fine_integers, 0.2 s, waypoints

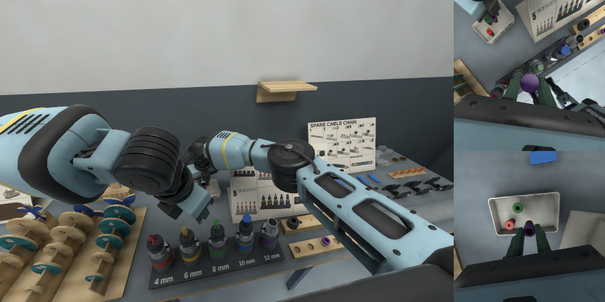R 580 3 93, 10 4 -99, 29 -96 -1, 23. L 332 14 275, 23 -21 -95, -72 -70 -2, 33. Base. Head -10 36. Camera 104 -16 605, 80 -15 -58, -18 -98 0
57962,340,9283,-30785,-4590,-1683,2292,33164,1402,27502,27643,-11710,4515,3286,0,0,0,-1794,6197

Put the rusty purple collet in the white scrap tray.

57630,197,7183,-30792,-4580,-1690,0,33148,1423,27506,27641,-11708,4514,39,1,7,1,-1792,6197
